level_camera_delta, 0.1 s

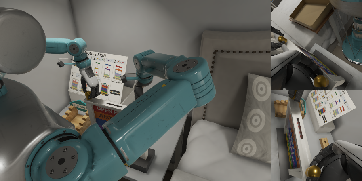R -5 533 683, 7 94 -33, -19 34 92, 23, tips 15 26 124, 24 63 125, 6 65 125. L -248 533 792, -27 94 21, -75 -34 57, 23, tips 16 -24 124, 24 -62 125, 6 -62 125. Base. Camera 1613, -3 55 83, 100 6 0

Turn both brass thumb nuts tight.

R501500500500560500485t502515496i499492498m500491497 L500501501500560501485t501483495i498510497m500510496 B500500500
